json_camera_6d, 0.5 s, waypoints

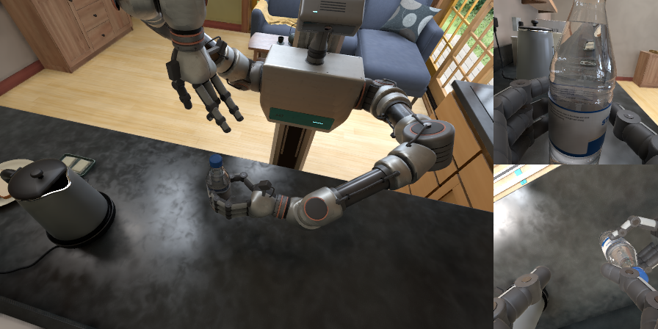R -113 -131 551, -4 63 78, 82 46 -34, 50, tips 0 -35 145, 23 101 130, 0 33 146, -23 101 130. L -68 66 625, -95 -26 17, 31 -73 61, 53, tips 0 39 145, 23 -32 147, 0 -32 147, -23 -32 146. Camera 677, 4 -63 -77
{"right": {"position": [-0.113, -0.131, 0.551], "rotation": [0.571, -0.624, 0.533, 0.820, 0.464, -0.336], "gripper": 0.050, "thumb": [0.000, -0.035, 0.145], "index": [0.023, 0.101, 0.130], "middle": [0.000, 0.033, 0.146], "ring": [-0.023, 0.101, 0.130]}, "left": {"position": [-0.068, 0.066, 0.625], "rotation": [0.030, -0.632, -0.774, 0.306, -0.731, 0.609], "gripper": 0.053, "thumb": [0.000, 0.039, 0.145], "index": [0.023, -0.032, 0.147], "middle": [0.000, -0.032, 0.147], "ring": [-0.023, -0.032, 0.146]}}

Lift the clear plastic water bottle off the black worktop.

{"right": {"position": [-0.108, -0.115, 0.553], "rotation": [0.646, -0.576, 0.500, 0.762, 0.515, -0.392], "gripper": 0.050, "thumb": [0.000, -0.034, 0.145], "index": [0.023, 0.103, 0.129], "middle": [0.000, 0.033, 0.147], "ring": [-0.023, 0.103, 0.129]}, "left": {"position": [-0.104, -0.001, 0.672], "rotation": [0.029, -0.634, -0.773, 0.445, -0.684, 0.578], "gripper": 0.039, "thumb": [0.000, 0.021, 0.142], "index": [0.023, -0.022, 0.145], "middle": [0.000, -0.022, 0.145], "ring": [-0.023, -0.022, 0.145]}}
